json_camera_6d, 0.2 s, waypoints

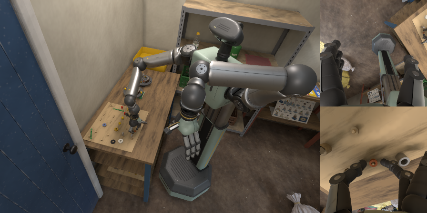R -193 182 1381, -7 70 71, 59 -54 60, 28, tips 0 -24 145, 23 101 131, 0 22 147, -23 102 129. L 85 134 717, -8 71 70, -51 -63 59, 126, tips 0 76 145, 23 -74 147, 0 -74 147, -23 -74 147. Base. Camera 1135, 8 -71 -70
{"right": {"position": [-0.193, 0.182, 1.381], "rotation": [-0.804, -0.459, 0.378, 0.591, -0.543, 0.596], "gripper": 0.028, "thumb": [0.000, -0.024, 0.145], "index": [0.023, 0.101, 0.131], "middle": [0.000, 0.022, 0.147], "ring": [-0.023, 0.102, 0.129]}, "left": {"position": [0.085, 0.134, 0.717], "rotation": [-0.856, 0.312, -0.412, -0.511, -0.629, 0.586], "gripper": 0.126, "thumb": [0.000, 0.076, 0.145], "index": [0.023, -0.074, 0.147], "middle": [0.000, -0.074, 0.147], "ring": [-0.023, -0.074, 0.147]}, "base": [0.000, 0.000, 0.000]}

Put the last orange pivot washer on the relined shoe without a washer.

{"right": {"position": [-0.192, 0.183, 1.382], "rotation": [-0.804, -0.460, 0.378, 0.591, -0.543, 0.597], "gripper": 0.021, "thumb": [0.000, -0.019, 0.145], "index": [0.023, 0.103, 0.129], "middle": [0.000, 0.017, 0.147], "ring": [-0.023, 0.103, 0.129]}, "left": {"position": [0.085, 0.134, 0.717], "rotation": [-0.856, 0.311, -0.413, -0.511, -0.629, 0.585], "gripper": 0.126, "thumb": [0.000, 0.076, 0.145], "index": [0.023, -0.074, 0.147], "middle": [0.000, -0.074, 0.147], "ring": [-0.023, -0.074, 0.147]}, "base": [0.000, 0.000, 0.000]}
